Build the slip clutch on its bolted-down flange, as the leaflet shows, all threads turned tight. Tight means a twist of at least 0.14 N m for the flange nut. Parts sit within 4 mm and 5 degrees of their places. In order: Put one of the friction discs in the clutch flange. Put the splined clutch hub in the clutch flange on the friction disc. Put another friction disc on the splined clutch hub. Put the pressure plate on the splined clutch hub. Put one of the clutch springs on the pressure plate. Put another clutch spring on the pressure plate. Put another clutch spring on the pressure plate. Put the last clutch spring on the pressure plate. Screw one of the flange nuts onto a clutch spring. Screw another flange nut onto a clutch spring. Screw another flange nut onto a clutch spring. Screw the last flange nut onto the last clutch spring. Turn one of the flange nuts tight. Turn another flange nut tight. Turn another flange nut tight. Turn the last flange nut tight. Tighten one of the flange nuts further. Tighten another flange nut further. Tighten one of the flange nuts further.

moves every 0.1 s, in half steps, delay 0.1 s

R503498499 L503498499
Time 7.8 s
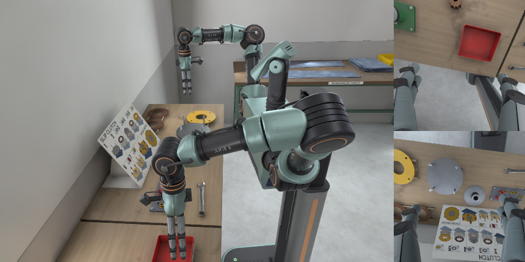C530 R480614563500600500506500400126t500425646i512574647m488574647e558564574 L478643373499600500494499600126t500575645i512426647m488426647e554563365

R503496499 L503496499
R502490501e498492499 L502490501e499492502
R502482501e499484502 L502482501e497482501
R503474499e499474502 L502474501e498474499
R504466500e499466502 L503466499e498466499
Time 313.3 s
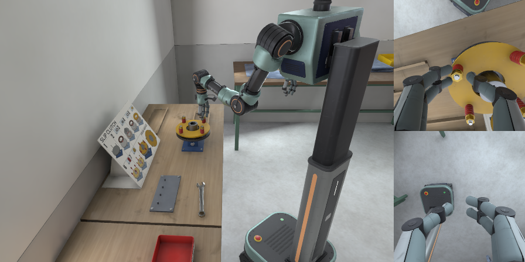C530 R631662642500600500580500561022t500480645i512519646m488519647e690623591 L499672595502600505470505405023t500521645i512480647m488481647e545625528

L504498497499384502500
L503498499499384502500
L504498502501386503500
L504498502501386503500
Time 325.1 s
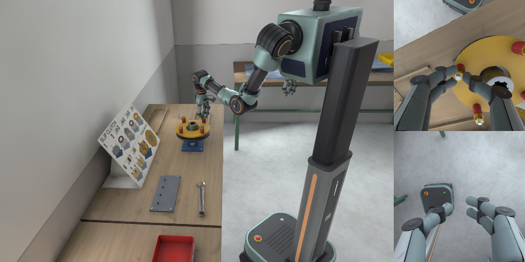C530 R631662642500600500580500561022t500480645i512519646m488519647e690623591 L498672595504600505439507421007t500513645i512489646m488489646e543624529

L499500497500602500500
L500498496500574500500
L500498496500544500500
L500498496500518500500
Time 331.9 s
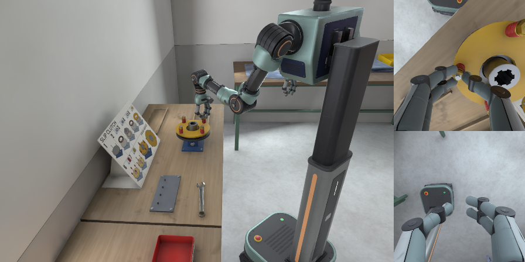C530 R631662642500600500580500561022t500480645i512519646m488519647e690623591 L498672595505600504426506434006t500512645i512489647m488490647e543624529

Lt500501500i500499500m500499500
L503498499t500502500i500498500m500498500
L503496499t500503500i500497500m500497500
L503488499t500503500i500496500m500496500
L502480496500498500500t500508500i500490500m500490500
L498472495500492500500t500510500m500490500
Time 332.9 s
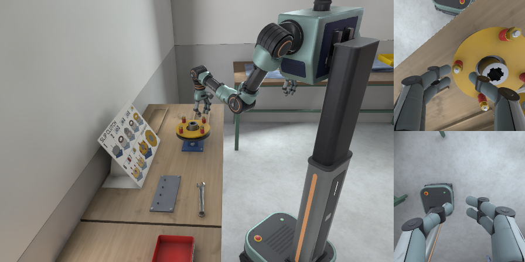C530 R632662642500600500580500561022t500480645i512519646m488519647e690623591 L496666593504600504433506426030t500524646i512478647m488477647e540623528

L410500422500458500500
L409498419499456502500
L415498425499458502500
L437508443502466501500
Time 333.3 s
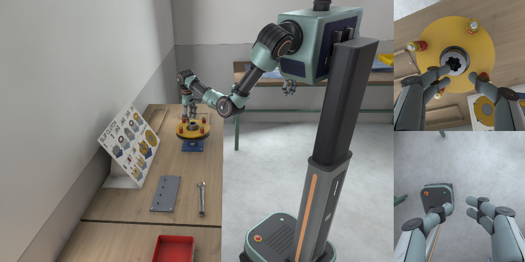C530 R631662642500600500580500561022t500480645i512519646m488519647e690623591 L477666578503600505459505409030t500524646i512477647m488477647e526622515

L458518463502474501500
L481528481500482500500
L495528493500488500500
L503520499
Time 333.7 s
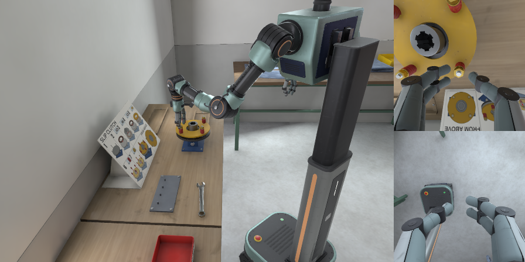C530 R631662641500600500580500561022t500480645i512519646m488519647e690623591 L467670569502600506479506402030t500524646i512477647m488477647e520619508

hold
hold
hold
L503498499500504500500t500495500i500506500m500505500
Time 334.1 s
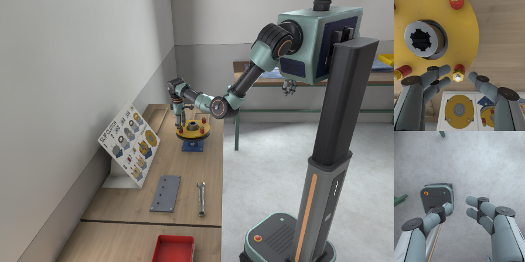C530 R631662642500600500580500561022t500480645i512519646m488519647e690623591 L467673569502600506481506402030t500524646i512477647m488477647e521620508

L502498501500510500500
Lt500495500i500506500m500505500
L501496498500506500500t500495500i500506500m500506500
Lt500495500i500506500m500505500
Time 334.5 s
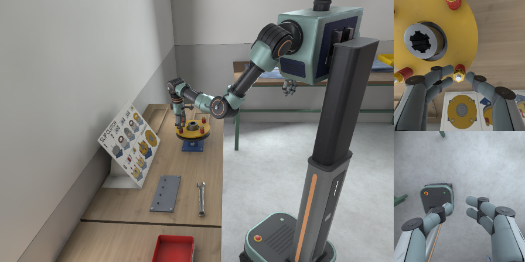C530 R631662642500600500580500561022t500480645i512519646m488519647e690623591 L467673569502600506477506403019t500519646i512483647m488482647e521619508

Lt500495500i500506500m500506500
Lt500495500i500506500m500506500
Lt500500499i500501500m500503500
Lt500496498i500504498m500503498
Lt500494497i500505497m500504497
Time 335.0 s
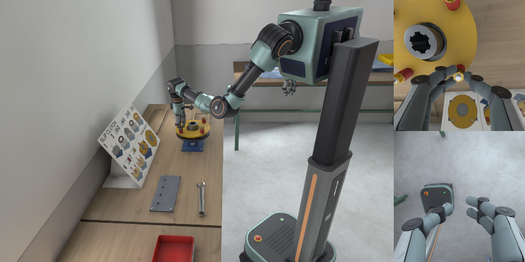C530 R631662642500600500580500561022t500480645i512519646m488519647e690623591 L467672569502600506476506403011t500515646i512488648m488487648e521619508

Lt500492498i500506498m500505498
Lt500492497i500505498
Lt500492497i500506498m500505498
Lt500491497m500506498
L503500499500506500500t500491496i500507497m500507497
L503498499500520500500t500490496m500508497
L500498500500536500500t500489496i500508497
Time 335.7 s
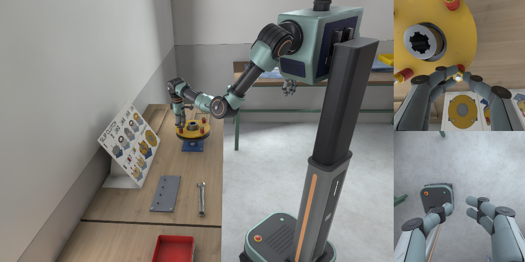C530 R631662642500600500580500561022t500480645i512519646m488519647e690623591 L467672569502600506474506404007t500513645i512490646m488488646e521619508

L500500500500542500500
L501498498500542500500t500488494i500509496m500509496
L501498498500540500500t500486494i500510496m500509496
L500500500500540500500
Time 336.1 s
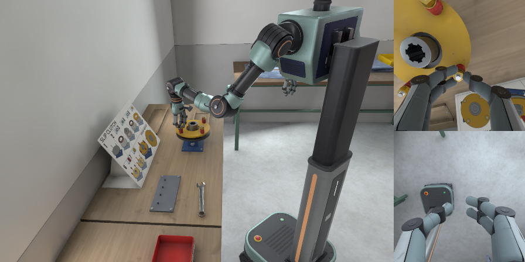C530 R631662642500600500580500561022t500480645i512519646m488519647e690623591 L467672569504600505449506414007t500514645i512490646m488489646e520619509

L503500499500536500500t500485493i500512495m500510496
L503498499500532500500
L503500499500520500500t500483492i500514494m500511495
hold
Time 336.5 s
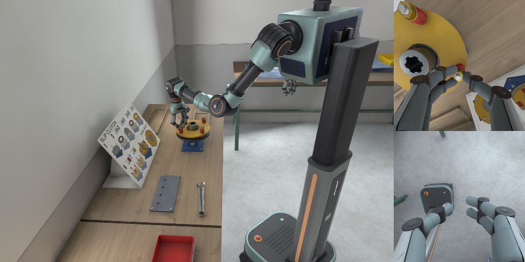C530 R631662642500600500580500561022t500480645i512519646m488519647e690623591 L467672569505600504428506431008t500514645i512488647m488489646e520618510

Lt500481491i500516493m500512495
hold
Lt500485493i500513495m500510496
Lt500495498i500504499m500503499
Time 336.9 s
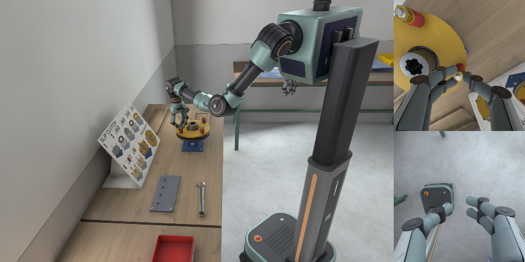C530 R631662642500600500580500561022t500480645i512519646m488519647e690623591 L467672570505600503426506433008t500514645i512488647m488489646e520618510

L504498497500498500500t500501500i500499500m500499500
L504500497500496500500t500502500i500498500m500498500
Lt500503500i500496500m500497500
L501498498502496501500t500503500i500495500m500496500
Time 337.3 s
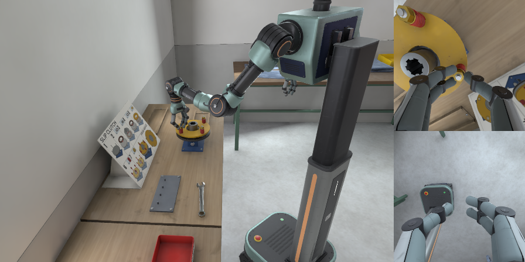C530 R631662642500600500580500561022t500480645i512519646m488519647e690623591 L467672570505600503427506432012t500516646i512487647m488487646e520618510

L501498498502486501500t500505500i500494500m500494500
L502498496499450502500
L504498497499416502500t500501500
L504498497500432500500
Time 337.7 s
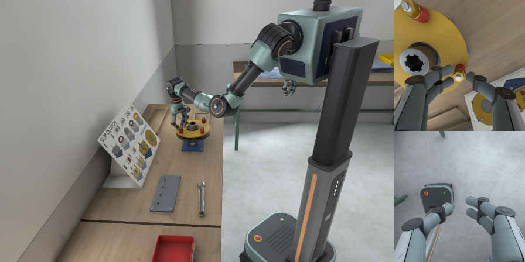C530 R631662642500600500580500561022t500480645i512519646m488519647e690623591 L467673569504600504439506421022t500521646i512482647m488482646e520619509

hold
L501498498500496500500
hold
Lt500496500i500504500m500503500
L501496498500502500500t500494500i500505500m500505500
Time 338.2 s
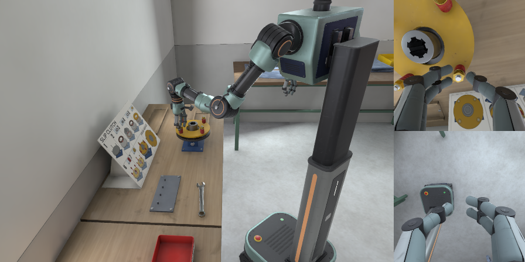C530 R631662642500600500580500561022t500480645i512519646m488519647e690623591 L467673569502600505465506406022t500520646i512481647m488481646e521619508

L501496498500506500500i500505500
L501496498500506500500t500494500i500506500m500505500
L501498498500504500500t500499500i500506500m500505500
Li500506500m500505500
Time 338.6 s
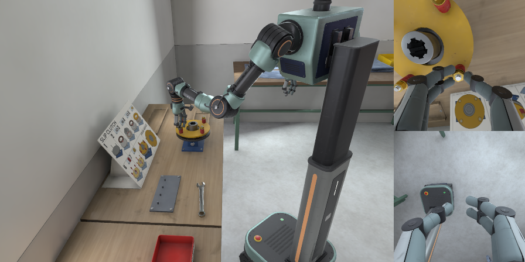C530 R631662642500600500580500561022t500480645i512519646m488519647e690623591 L467672569503600505462506407012t500515646i512486647m488485647e520619508

L503498499500502500500t500497499i500501500m500501500
Lt500492497i500503498m500502498
L501500498t500488495i500505497m500505497
Lt500490496
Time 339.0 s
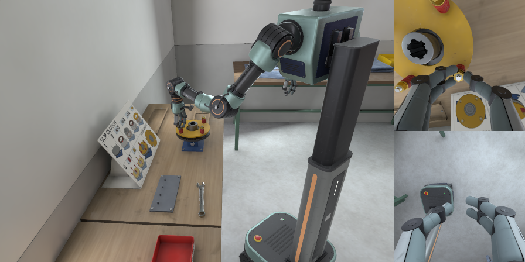C530 R631662642500600500580500561022t500480645i512519646m488519647e690623591 L467672569503600505461505408010t500515646i512489647m488487647e520619509

hold
Lt500491497i500505498m500506498
hold
Lt500484493i500510496m500511496
L502498501502502501500t500474486i500518492m500519492
L502498501502506501500t500468479i500524487m500525487
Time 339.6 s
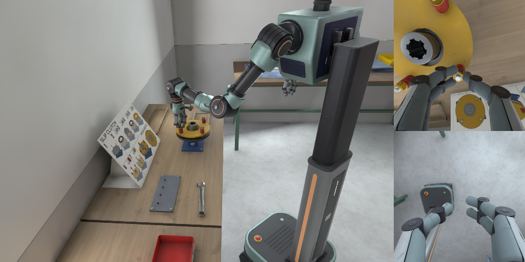C530 R631662642500600500580500561022t500480645i512519646m488519647e690623591 L467672569503600505461505408007t500513646i512490646m488488646e520619509

L500498500500514500500
L502498501500520500500t500468480i500524487
L502498501500524500500i500525487m500525487
L502498501500524500500
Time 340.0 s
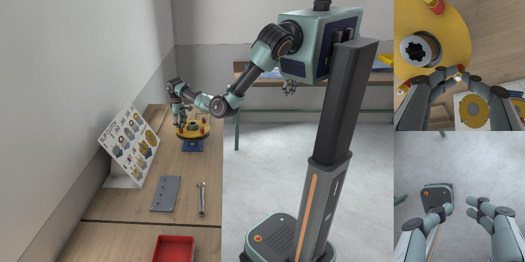C530 R631662641500600500580500561022t500480645i512519646m488519647e690624591 L467672569503600505454506412006t500512645i512490646m488488646e520619509

L502498501500522500500
L502498501499518502500
hold
hold
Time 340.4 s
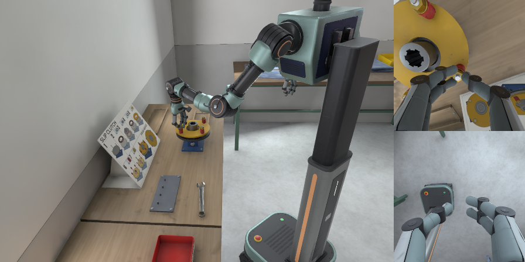C530 R631662641500600500580500561022t500480645i512519646m488519647e690624591 L467672569504600505441506419006t500512645i512489646m488488646e520619509

hold
L502498501500510500500
L502498501500518500500
L502498501499520502500
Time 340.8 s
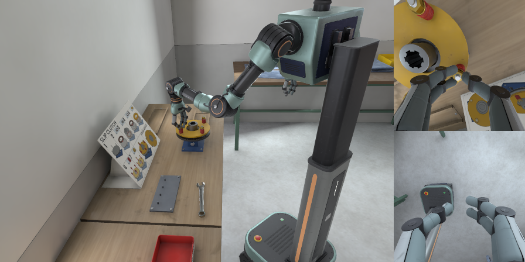C530 R631662641500600500580500561022t500480645i512519646m488519647e690624591 L467672569504600505439507421006t500512645i512489647m488489646e520619509

L502498501499518502500i500527485
L504498502499512502500
hold
hold
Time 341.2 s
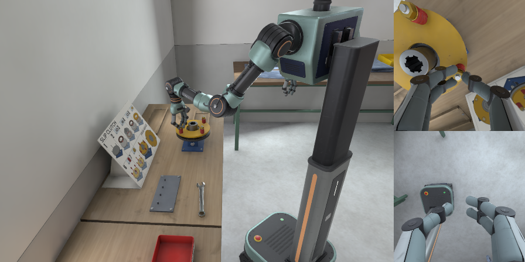C530 R631662642500600500580500561022t500480645i512519646m488519647e690624591 L467672569505600504431506428006t500512645i512489647m488489646e520618510

hold
hold
hold
hold
